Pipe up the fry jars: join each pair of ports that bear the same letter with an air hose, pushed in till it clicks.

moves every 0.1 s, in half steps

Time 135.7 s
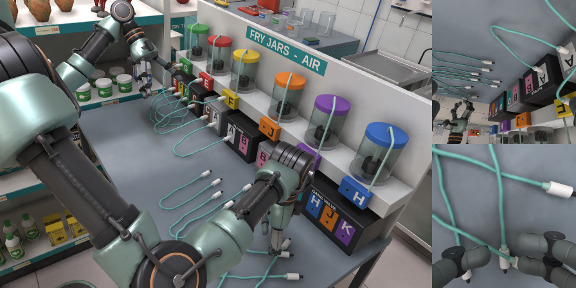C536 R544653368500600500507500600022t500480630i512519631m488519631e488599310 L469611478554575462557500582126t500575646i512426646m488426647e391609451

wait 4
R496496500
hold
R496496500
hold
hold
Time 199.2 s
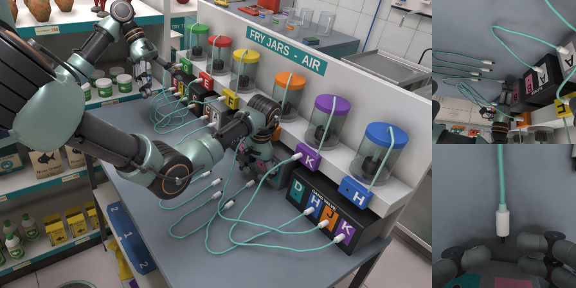C536 R542658431506600507428500570023t500479630i512519631m488520630e481606373 L469611478554575462557500582126t500575646i512426646m488426647e391609451

hold
R500498500
hold
hold
R499498498
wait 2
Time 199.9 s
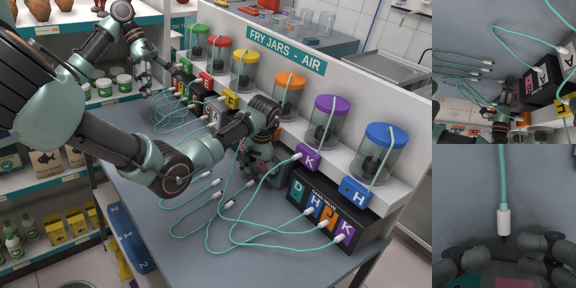C536 R543659431506600507428500570023t500479630i512519631m488520630e481606373 L469611478554575462557500582126t500575646i512426646m488426647e391609451

hold
R486498489500502500500
R477500480501506502500
R476508478501506502500
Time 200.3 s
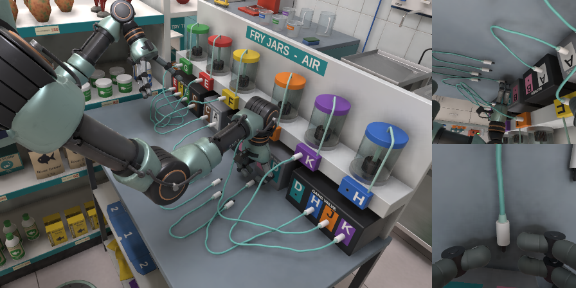C536 R540659429505600507430499572023t500479630i512519631m488520630e479608371 L469611478554575462557500582126t500575646i512426646m488426647e391609451

R483518484503504501500
R489524492
R495524498
R496520500
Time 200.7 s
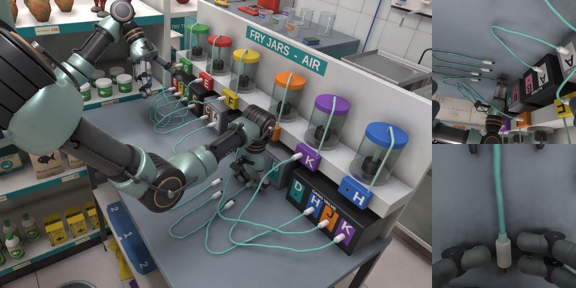C536 R538664427505600508431498572023t500479630i512519631m488520630e477610368 L469611478554575462557500582126t500575646i512426646m488426647e391609451

R497514499
hold
hold
hold
Rt500504500i500496500m500496500
